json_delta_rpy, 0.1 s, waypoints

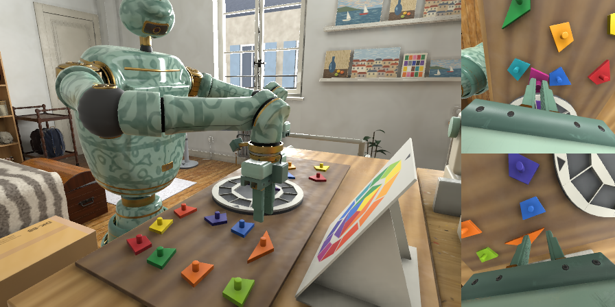R 598 -216 869, 0 0 -100, 14 99 0, 32. L 476 187 878, 0 -1 -100, 99 -13 0, 11. Base. Camera 782 -724 1143, -44 86 -26, 89 46 -1

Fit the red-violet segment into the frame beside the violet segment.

{"right": {"position": {"x": 11.5, "y": -36.8, "z": -5.3}, "rotation": {"roll": -0.1, "pitch": 0.1, "yaw": 0.0}}, "left": {"position": {"x": -9.0, "y": -43.2, "z": 0.6}, "rotation": {"roll": 0.0, "pitch": 0.0, "yaw": -23.7}, "grip": 0.00}}
